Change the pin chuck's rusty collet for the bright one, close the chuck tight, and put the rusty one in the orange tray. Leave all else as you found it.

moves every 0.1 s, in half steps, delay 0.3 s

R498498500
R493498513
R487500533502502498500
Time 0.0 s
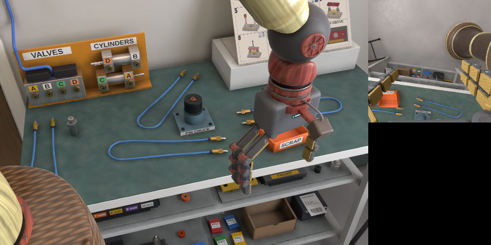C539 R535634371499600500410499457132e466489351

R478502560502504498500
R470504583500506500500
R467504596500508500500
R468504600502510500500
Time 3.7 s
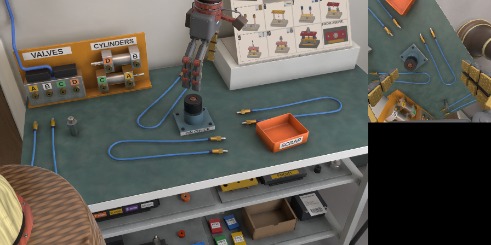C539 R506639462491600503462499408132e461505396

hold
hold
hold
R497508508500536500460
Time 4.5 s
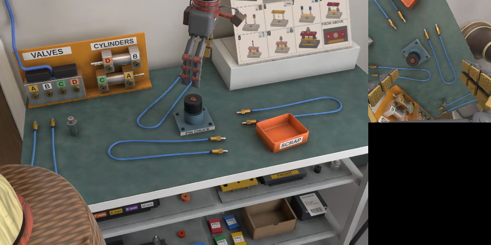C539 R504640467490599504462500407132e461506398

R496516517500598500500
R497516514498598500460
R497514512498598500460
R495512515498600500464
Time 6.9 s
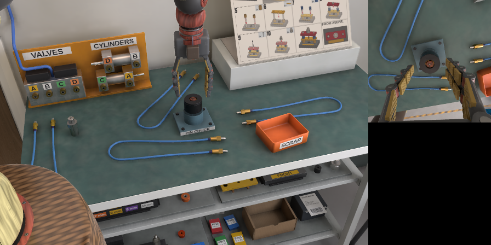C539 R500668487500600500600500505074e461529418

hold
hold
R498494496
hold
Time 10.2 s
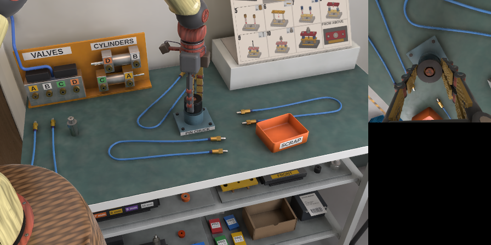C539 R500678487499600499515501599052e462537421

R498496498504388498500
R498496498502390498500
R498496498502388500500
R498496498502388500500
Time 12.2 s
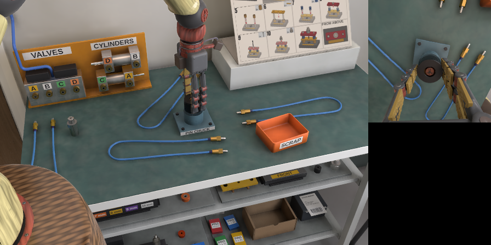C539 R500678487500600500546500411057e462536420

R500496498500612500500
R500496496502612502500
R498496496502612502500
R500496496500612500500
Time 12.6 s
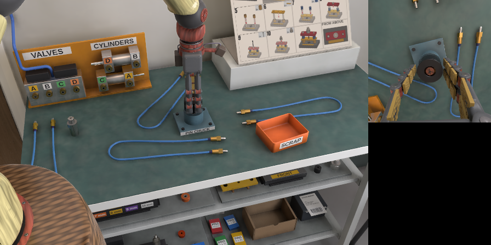C539 R500678487500600500494500400063e462536420

R500496498500610500500
R500496498500610500500
R498496498500612502500
R498496498500612502500
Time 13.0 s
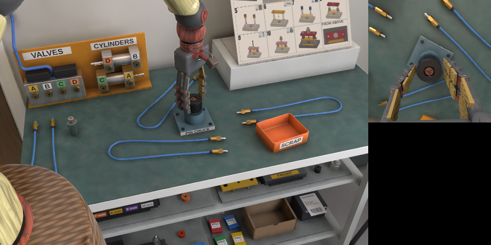C539 R500678487500600500428500430063e462536420

R500496496500612500500
R500496496500612500500
R498496496500612502500
R498496496502610502500
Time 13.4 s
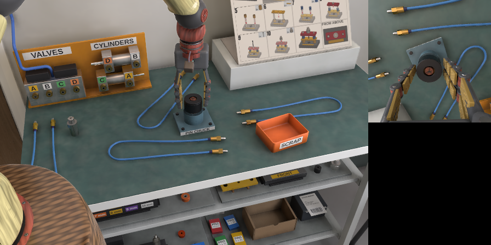C539 R500678487500600500401500517063e462536420

R500496496500610500500
R500494498500612500500
R500494500500612500500
R498496496500612502500
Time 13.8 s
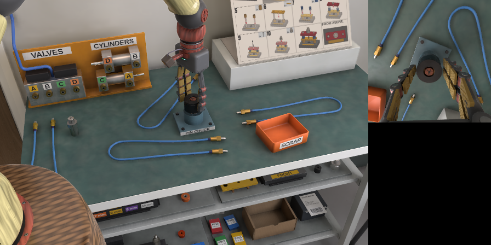C539 R500678487500600500446500584063e462536420

R498496496500610502500
R500496496500610500500
R500496496500612500500
R498496496502612500500
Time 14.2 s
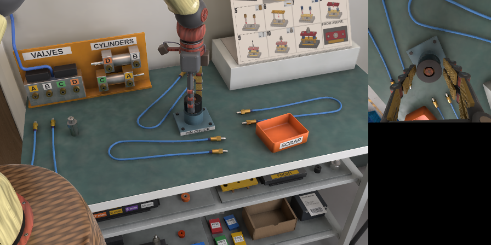C539 R500678487500600500527500596063e462536420

R498496498502606500460
R498496498500580500460
R500496498500550500460
R500496498500522500500
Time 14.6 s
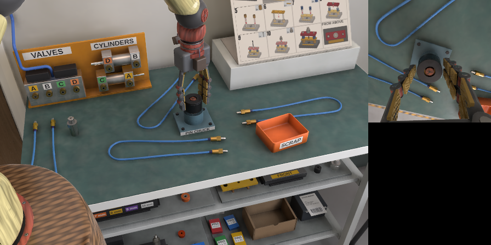C539 R500678487500600500589500545063e462536420

R500496496500506500500
R500496496500500500460
R500496496500500500460
R498496496500500500490
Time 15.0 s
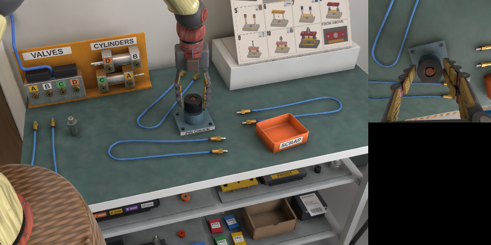C539 R500678487500600500600500505061e462536420

R498496496500500500490
R498496496500500500490
hold
hold
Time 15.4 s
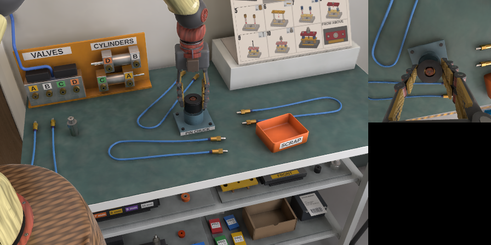C539 R500678487500600500600500504053e462536420

R498496496500454500500
R498496496500406500500
R498496496500390500500
R500496496500390500500
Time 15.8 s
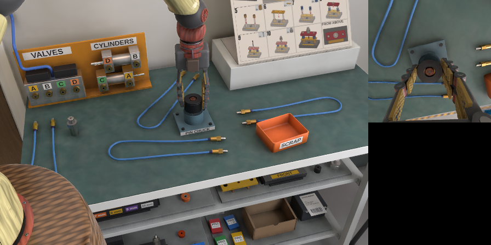C539 R500678487500600500600500504052e462536420

R500496496500388498500
R500496498500388498500
R500496498502388498500
R500496498502388500500
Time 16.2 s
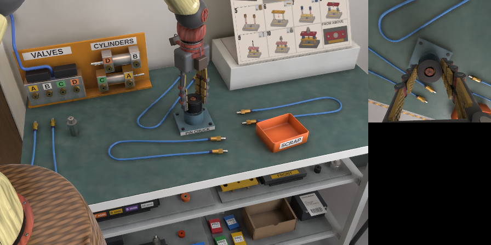C539 R500678487500600500577500564052e462536420

R500496498502388498500
R500496498502390498500
R500496498502390500500
R500496498502388500500
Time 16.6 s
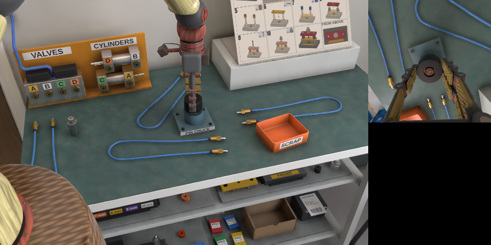C539 R500678487500600500494500600052e462536420

R500496498502388500500
R500496498502388500500
R498496500502388498500
R498496500502388498500
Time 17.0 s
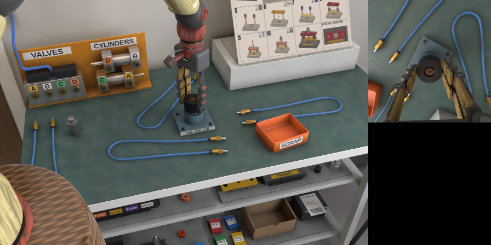C539 R500678487500600500422500562052e462536420

R498496500502388498500
R498496500500388498500
R498496498502390498500
R498496498502390498500
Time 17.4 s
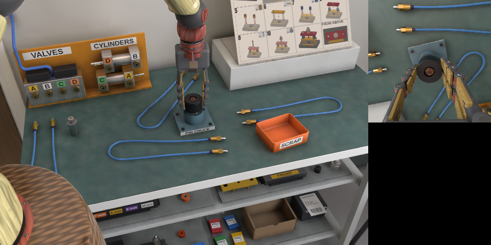C539 R500678487500600500401500484052e462536420

R498496498502388498500
R498496498502388498500
R498496498502388498500
R498496498502394498511
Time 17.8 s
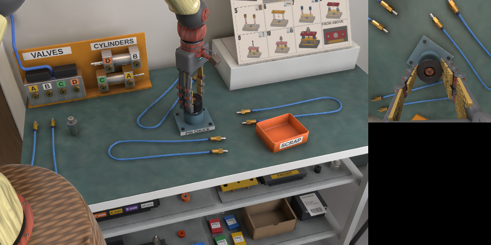C539 R500678487500600499446499416052e462536420

R498496498502420498500
R498496498502450500500
R498496498502476500500
R498496496502502500500
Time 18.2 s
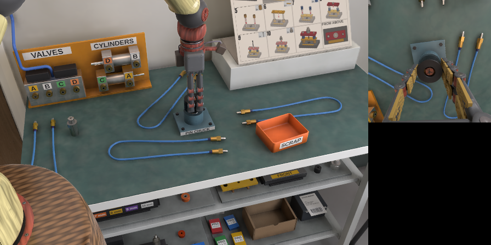C539 R500678487500600499525499403052e462536420

R498496496502546500500
R500496496500588500500
R500496498500608500500
R500496498500612500500
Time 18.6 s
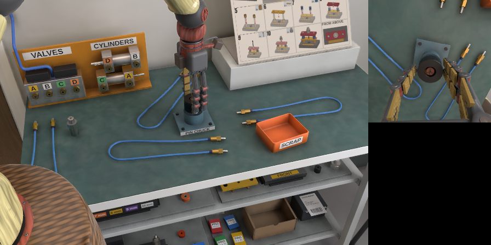C539 R500678487500600500544500410063e462536420

R500496496500612500500
R500496496500612500500
R498496496502612500500
R498496498502612502500
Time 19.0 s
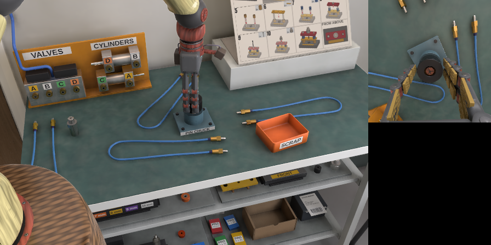C539 R500678487500600500473500404063e462536420

R500494498500612502500
R502494498500610500500
R500496498500610500500
R498496496500612502500
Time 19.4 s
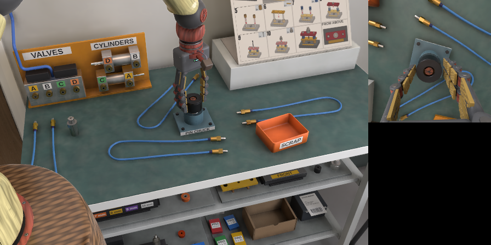C539 R500678487500600500410500456063e462536420

R498496496500612502500
R500496496500612500500
R500496496500610500500
R498496498500610500500
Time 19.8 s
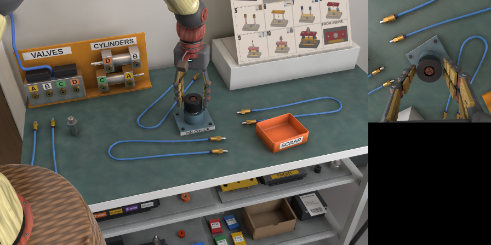C539 R500678487500600500407500537063e462536420

R498496498502612500500
R498496496502612500500
R500496496500612502500
R500496498500612502500
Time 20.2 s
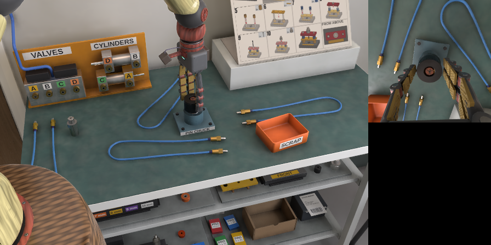C539 R500678487500600500464501593063e462536420

R500496498500610500500
R498496496500610500500
R498496496502612500500
R500496496502606500460
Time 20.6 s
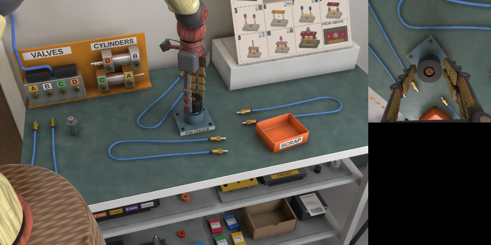C539 R500678487500600500546500589063e462536420

R500496496500580500460
R500494498500550500460
R498496498500524500500
R498496498
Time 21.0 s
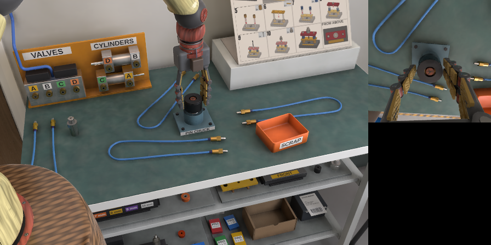C539 R500678487500600500596500527063e462536420

hold
hold
hold
R500496496502500500460
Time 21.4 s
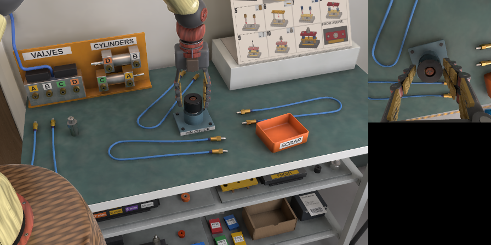C539 R500678487500600499600500504063e462536420

R498496496502500500460
R498496496500500500490
R498496496500500500490
R498496496500500500490
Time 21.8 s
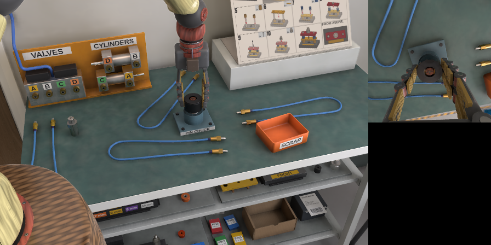C539 R500678487500600500600500504053e462536420

R498496496500474500500
R498496496500430500500
R498496496500400500500
R500496496500390500500
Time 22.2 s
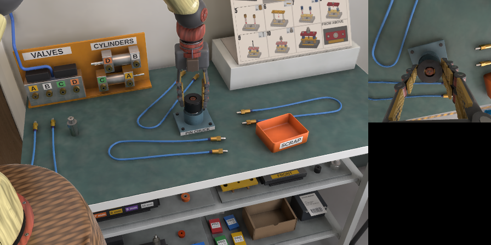C539 R500678487500600500600500504052e462536420

R500496496500388498500
R500496498500388498500
R500496498500388498500
R500496498500388498500
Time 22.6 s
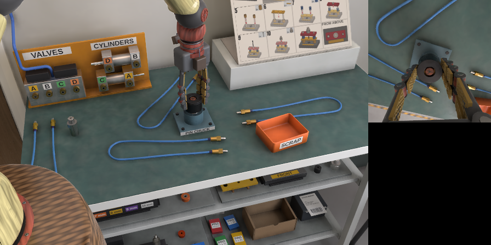C539 R500678487500600500577500564052e462536420

R500496498500388498500
R500496498500388498500
R500496498502388498500
R500496498502388498500
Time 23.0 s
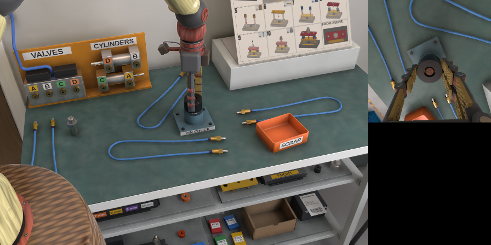C539 R500678487499600500504500600052e462536420

R500496498502388498500
R500496498502388498500
R500496500502390498500
R498496500502390498500
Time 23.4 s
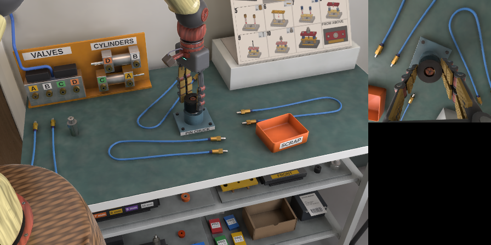C539 R500677487499600500436500577052e462536420

R498496500502388498500
R498496500502388498500
R498496500502388498500
R498496498502388498500
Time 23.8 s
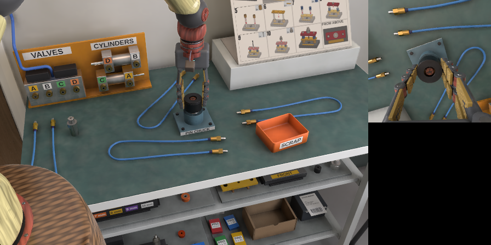C539 R500677487499600499400499495052e462536420

R498496498502388498500
R498496498502388498500
R498496498502390498500
R496496498502390500500
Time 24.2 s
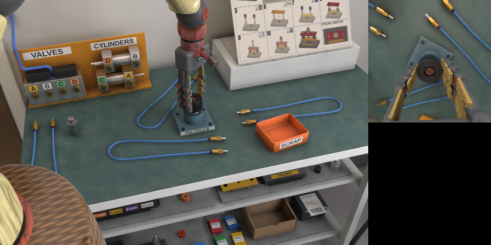C539 R500677487499600499430499429052e462536420

R496496498502406500511
R498496498502434500500
R498496498502464500500
hold
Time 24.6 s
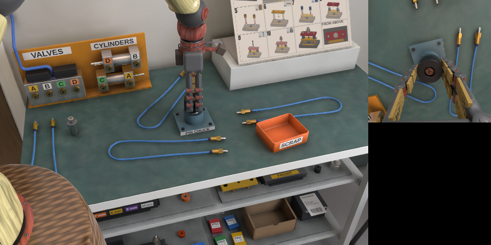C539 R500677487500600499515499401052e462536420

R498496496502522500500
R500496496502570500500
R500496496502602502500
R500496496500610502500
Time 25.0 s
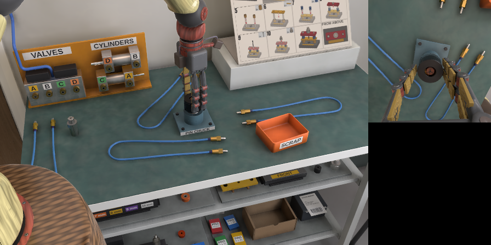C539 R500677487500600499546499411063e462536420

R500496496500610500500
R500496498500612500500
R498496498500612500500
R498496498500612500500
